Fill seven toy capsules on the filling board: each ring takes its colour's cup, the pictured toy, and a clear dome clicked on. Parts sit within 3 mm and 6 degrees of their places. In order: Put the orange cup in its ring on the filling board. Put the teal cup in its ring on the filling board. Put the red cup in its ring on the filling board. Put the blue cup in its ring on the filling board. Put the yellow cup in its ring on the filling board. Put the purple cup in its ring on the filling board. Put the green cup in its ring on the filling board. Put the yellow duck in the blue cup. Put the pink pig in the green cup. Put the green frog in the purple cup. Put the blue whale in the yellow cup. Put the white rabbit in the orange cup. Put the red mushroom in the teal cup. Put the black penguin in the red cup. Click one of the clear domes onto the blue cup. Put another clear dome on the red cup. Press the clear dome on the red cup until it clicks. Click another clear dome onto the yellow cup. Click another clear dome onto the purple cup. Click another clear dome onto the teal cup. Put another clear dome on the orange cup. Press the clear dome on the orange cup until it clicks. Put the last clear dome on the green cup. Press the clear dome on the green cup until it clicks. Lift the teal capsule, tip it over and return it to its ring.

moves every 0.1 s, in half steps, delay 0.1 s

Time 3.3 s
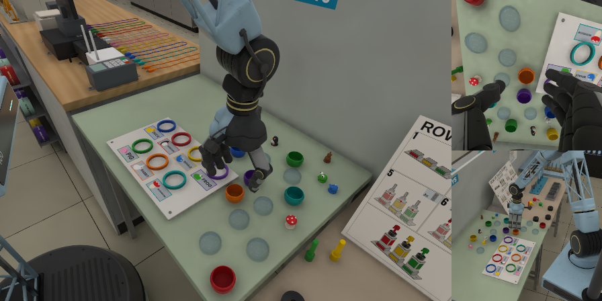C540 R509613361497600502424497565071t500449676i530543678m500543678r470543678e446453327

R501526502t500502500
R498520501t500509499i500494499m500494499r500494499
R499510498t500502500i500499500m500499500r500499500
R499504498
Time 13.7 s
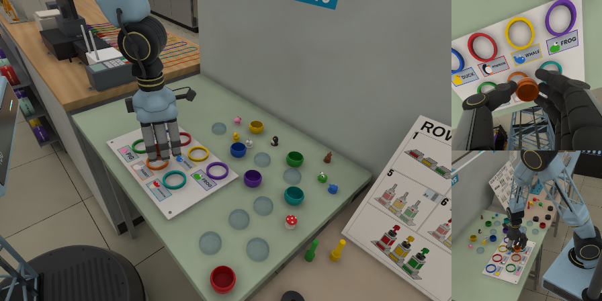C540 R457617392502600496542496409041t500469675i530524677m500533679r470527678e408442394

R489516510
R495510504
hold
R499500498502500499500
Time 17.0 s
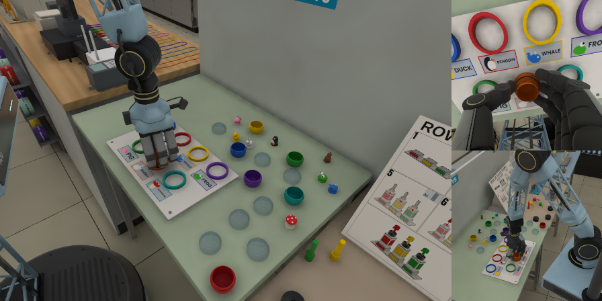C540 R455625393501600497545497411044t500467676i530525677m500534679r470527677e417447395

Rt500499500m500501500r500502500
Rt500498500i500503500m500502500r500503500
Rt500493500i500508501m500506500r500509501
Rt500488500i500513501m500508500r500512501
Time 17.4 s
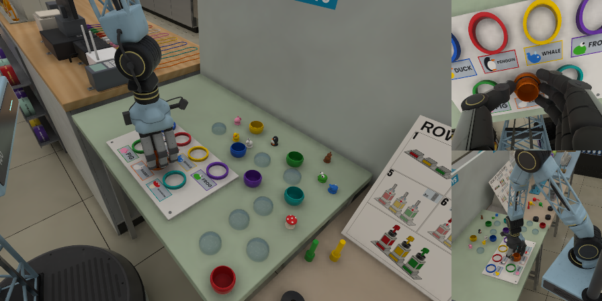C540 R455626393501600497545497411049t500465676i530528677m500537679r470531677e417447395

Rt500488500i500515501m500510500r500513501
Rt500489500i500514500m500509499r500512500
Rt500494500m500505500
Rr500504500
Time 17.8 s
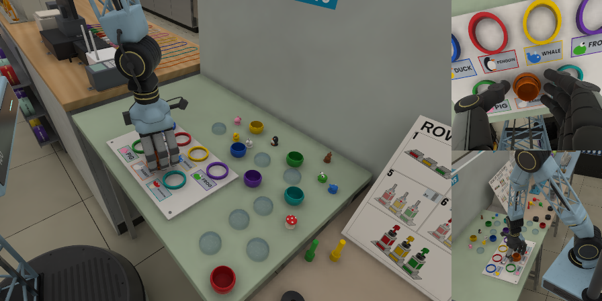C540 R455626393501600497545497411071t500453676i530545678m500547678r470545678e417447395

hold
Rm500499500
hold
R500498500
R500494500
R500490500
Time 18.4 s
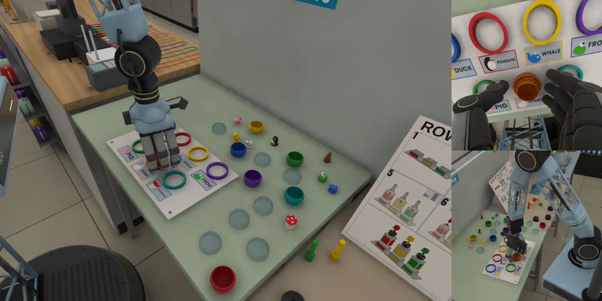C540 R455625393501600497545497411072t500452676i530546678m500547678r470546678e416446395

R500480500
R500470500
R515464495500496500500
R536464488500492500500
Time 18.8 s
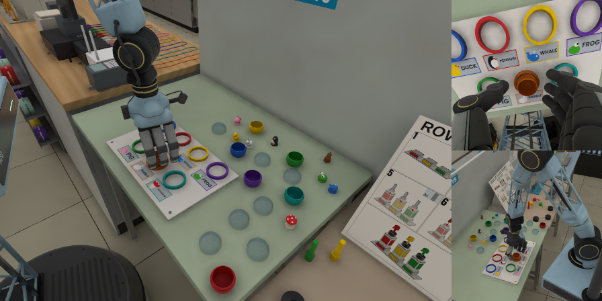C540 R456619393502600498546497411072t500452676i530546678m500547678r470546678e411443394

R565468479498488501500
R587474470498484501500
R599482468500482500500
R603488467500484500500
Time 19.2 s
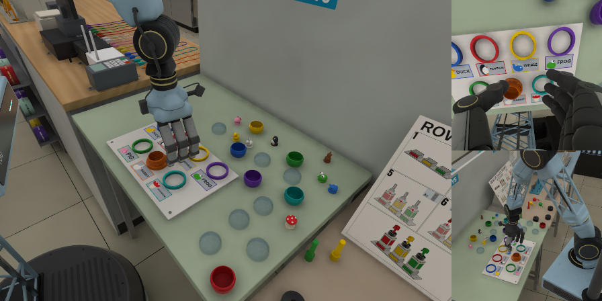C540 R474613388502600497556497417072t500452676i530546678m500547678r470546678e415443390

R603492467500484500500
R603494467500484500500
R602496465500484500500
R602498465499484498500
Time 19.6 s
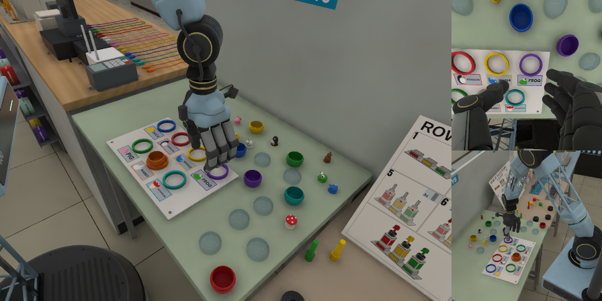C540 R496612380501600498566498425072t500452676i530546678m500547678r470546678e428449386

R603500467499484498500
R603502467499484498500
R603504467502486499500
R601506467502486499500
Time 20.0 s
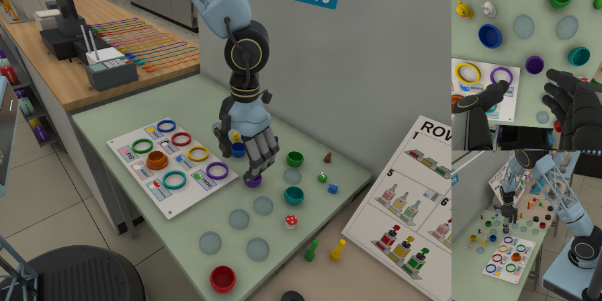C540 R518612373501600498574498433072t500452676i530546678m500547678r470546678e441456382

R603508467499484498500
R601512467499484498500
R587516472501486497500
R572518475501488497500
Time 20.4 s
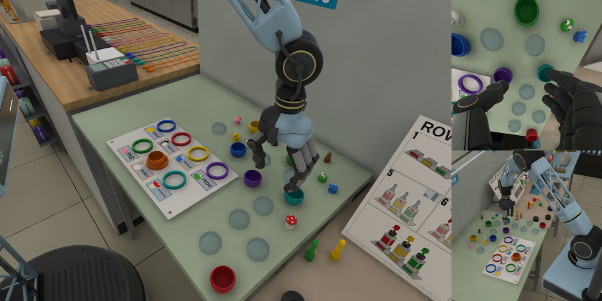C540 R542615366502600498582498443072t500452676i530546678m500547678r470546678e454467377

R551518483501492497500
R533518491499496498500
R517514494
R507508496
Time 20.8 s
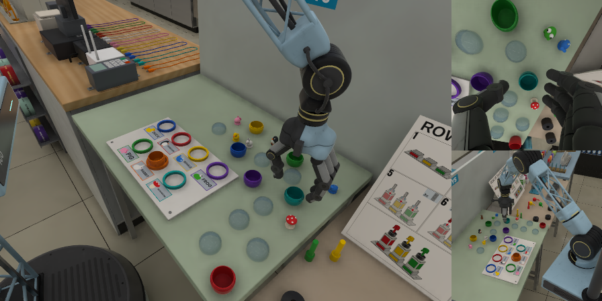C540 R548618364502600498584497445072t500452676i530546678m500547678r470546678e460473375

R502504499
hold
R498500501
hold
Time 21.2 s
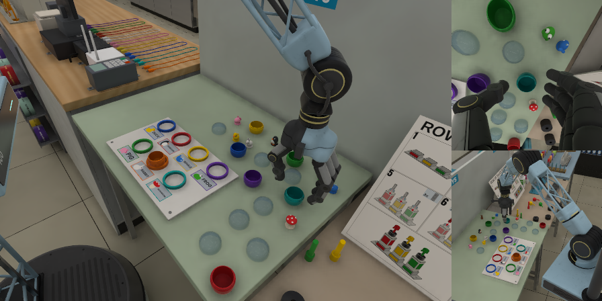C540 R548619364502600498584497445072t500452676i530546678m500547678r470546678e460473375

hold
hold
R500518500t500503500i500497500m500497500r500497500
R499536498t500506500i500494500m500493500r500494500
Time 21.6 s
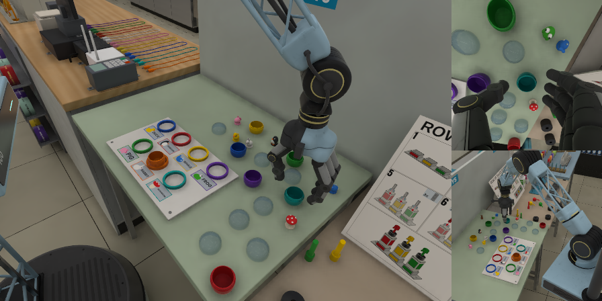C540 R548621364503600498584497445069t500453676i530545678m500545678r470545678e461474375

R499540498t500510500i500491500m500490500r500491500
R499530498t500511500i500489500m500489500r500489500
R500516500t500512500i500488500m500489500r500488500
R500510500t500512500i500488500m500489500r500488500
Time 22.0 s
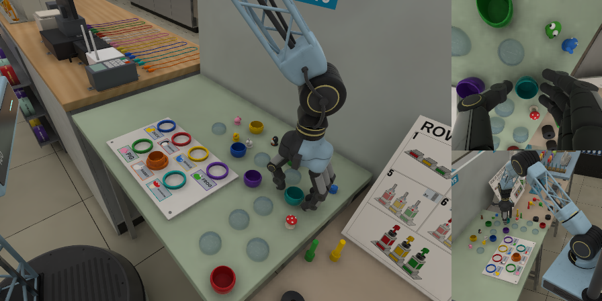C540 R548627363502600498584497445048t500463676i530534678m500534679r470534678e464477375

Rt500503500i500499500m500498500r500499500
R498502501t500504498i500500499m500497498r500500499
Rt500506498i500500499m500495498r500500499
Rt500507497i500498499r500498499
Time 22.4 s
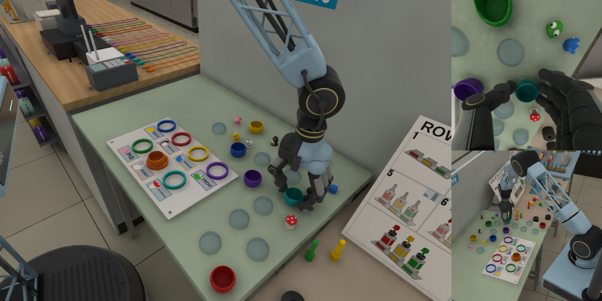C540 R548628363503600498584497445041t500467675i530531677m500532678r470530677e464478375

Rt500508498i500496499m500493499r500496499
Rm500492499
R500498500
R500492500m500491498r500496500
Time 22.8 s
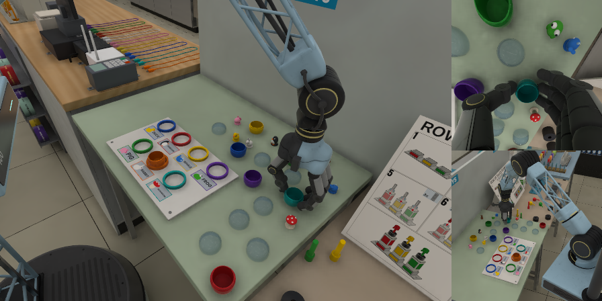C540 R548628363503600498584497445040t500469675i530527677m500532678r470529677e464478375

R498484501t500507499
R490468501500498500500m500491498
R478454503500494500500
R452450509500488500500
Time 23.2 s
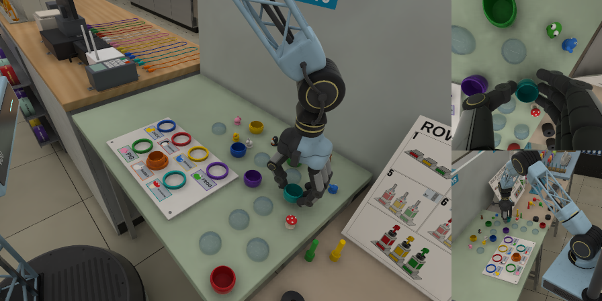C540 R546621364503600498585497447040t500469675i530527677m500532678r470529678e460473375

R426458511500484500500t500508498i500498500m500490498r500496499
R406468516501480502500
R397476519501480502500
R395484519500480500500
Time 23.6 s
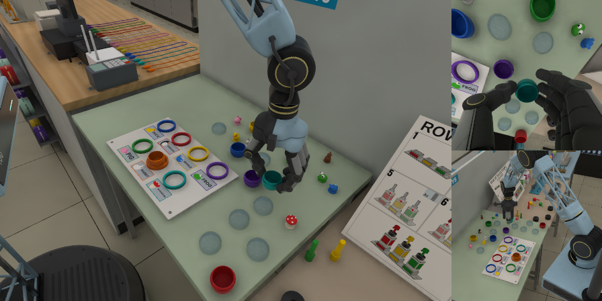C540 R524614367504600499592496461040t500469675i530525676m500532678r470528678e448459373

R394488518498480501500
R394492518499480503500
R393496520501482502500
R394500518501482502500
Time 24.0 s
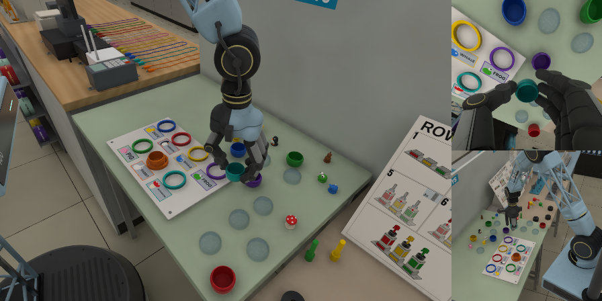C540 R501612371504600499597496474040t500469675i530525676m500532678r470528678e435448372

R394504518499482503500
R393508520499480503500
R397512519501480502500
R410514515501484502500
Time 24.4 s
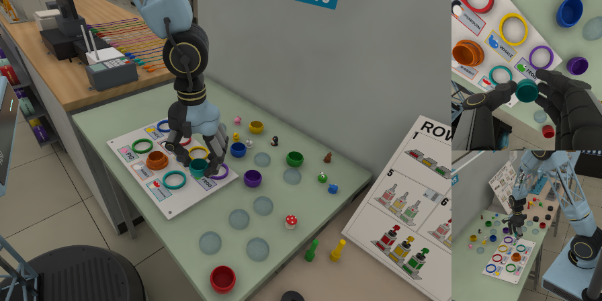C540 R481614375504600499599496487040t500469675i530525676m500532678r470528678e426442371

R430518510501488502500
R452520509501492502500
R470520505501496502500
R484514503
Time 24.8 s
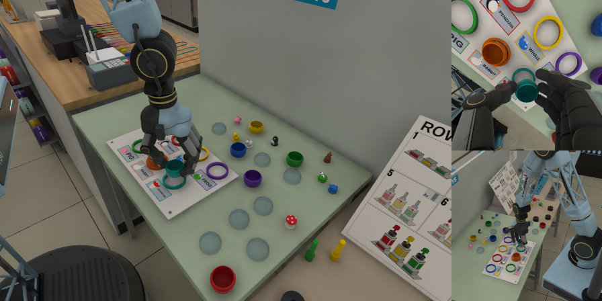C540 R469618377503600500600497494040t500469675i530525676m500532678r470528678e425441371

R494508502
hold
hold
hold
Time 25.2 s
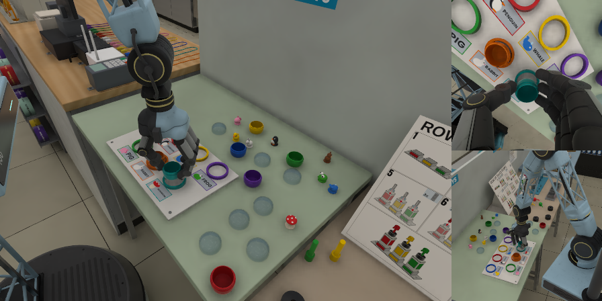C540 R468619377503600500600497494040t500469675i530525676m500532678r470528678e425442371

hold
R501516502
R503528503
R503530503
R501522502
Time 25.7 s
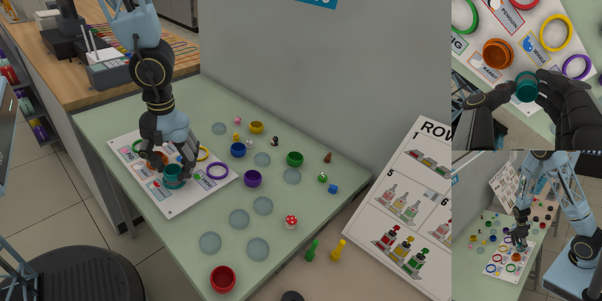C540 R469623377503600500600497494040t500469675i530525676m500532678r470528678e430445373

R498514501
R500508500
R500506500m500493499r500496499
hold
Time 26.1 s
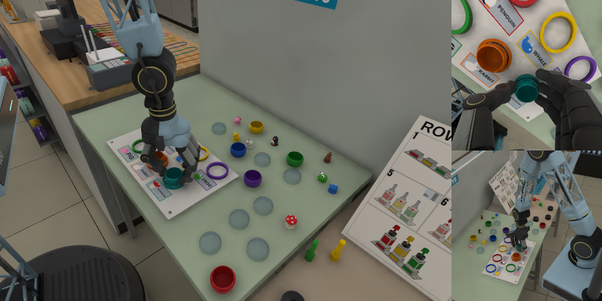C540 R469625377504600500600496494039t500469675i530525676m500531678r470528678e432446373

hold
R500502500t500504499m500496499r500498499
R500500500t500501500m500499500r500500501
Rt500499500i500501500m500501500r500501500
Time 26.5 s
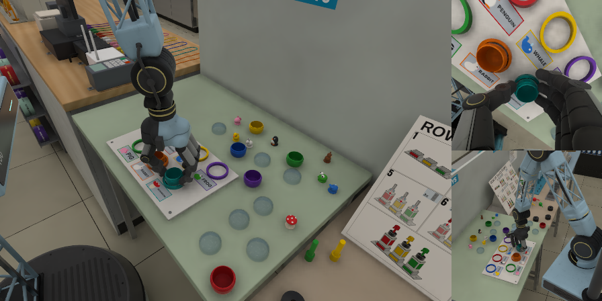C540 R469625377503600500600497494041t500468676i530525676m500532678r470528678e432446373

R500498500r500501500
R500494500t500499500i500502500m500501500r500502500
R500488500i500502500m500501500r500502500
R500476500t500495500i500506500m500505500r500506500
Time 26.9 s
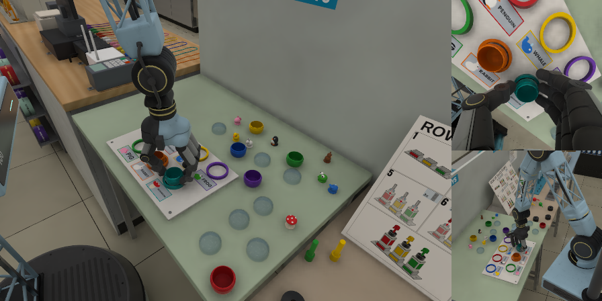C540 R469623377503600500600497494044t500466676i530527677m500534678r470531678e430445373

R501468497500498500500t500490500i500511501m500509500r500509500
R506462481500494500500t500488500i500514501m500511500r500512500
R519462460500488500500t500488500i500515501m500511500r500512500
R531468433500482500500t500492500m500506500
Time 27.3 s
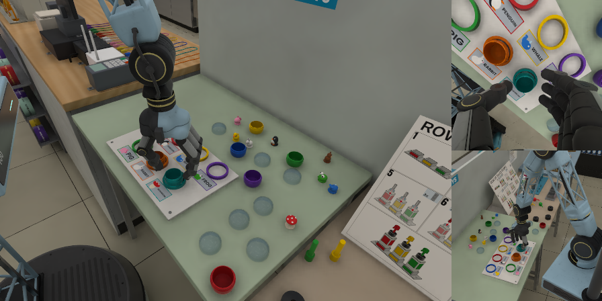C540 R471616373503600500600497499065t500456676i530540678m500544678r470542678e425440368

R541474413500480500500e505490444
R544482404499480503500e512496441
R544488404498478501500e520502439
R546494403500478500500e522506438
